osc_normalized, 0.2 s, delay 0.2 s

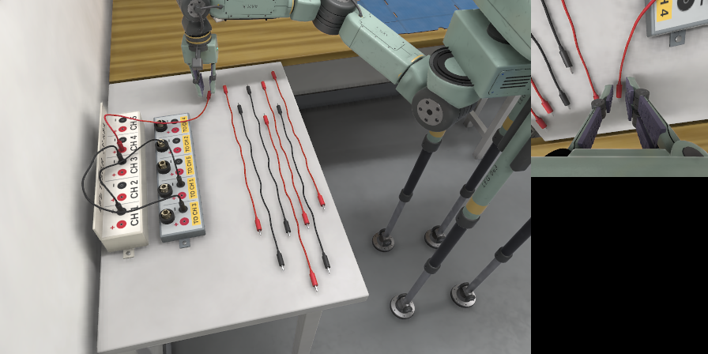R 787 -225 49, -1 1 -100, 99 -12 -1, 20. Base. Camera 728 667 772, -7 -61 -79, -99 12 0

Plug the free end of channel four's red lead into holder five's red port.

[0.002, 0.002, -0.002, 0.000, 0.000, 0.000, 0.67, 0.000, 0.000, 0.000]
